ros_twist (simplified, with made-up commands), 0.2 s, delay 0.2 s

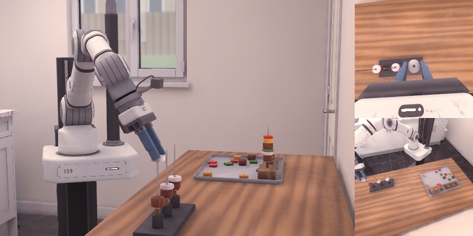R 804 146 200, 23 44 -87, 88 -47 0, 34. Base. Camera 1973 -102 432, -96 25 -12, 25 97 0

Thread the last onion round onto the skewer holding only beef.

twist: {linear: {x: -0.004, y: -0.001, z: -0.158}, angular: {x: 0.00, y: 0.00, z: 0.00}}
gripper: {position: 0.032}
cmd_vel: {linear: {x: 0.000, y: 0.000}, angular: {z: 0.00}}
